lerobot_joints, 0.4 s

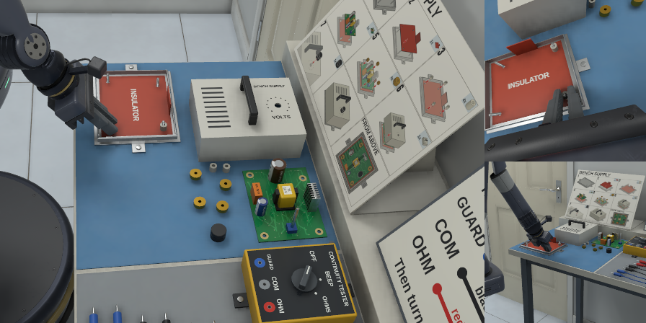R joints 19 23 128 94 20 56, 422 -42 23, 57 17 -81, 29 -96 0, 11. Torso joints 460. Base. Camera 654 -847 886, 1 67 -74, 98 12 13
{"j1.pos": 19.0, "j2.pos": 22.5, "j3.pos": 128.3, "j4.pos": 94.2, "j5.pos": 20.4, "j6.pos": 55.5, "grip.pos": 10, "t1.pos": 460.2, "forward.pos": 0.0, "left.pos": 0.0, "turn_left.pos": 0.0}

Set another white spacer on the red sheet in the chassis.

{"j1.pos": 19.1, "j2.pos": 22.5, "j3.pos": 128.4, "j4.pos": 94.2, "j5.pos": 20.4, "j6.pos": 55.4, "grip.pos": 24, "t1.pos": 460.2, "forward.pos": 0.0, "left.pos": 0.0, "turn_left.pos": 0.0}
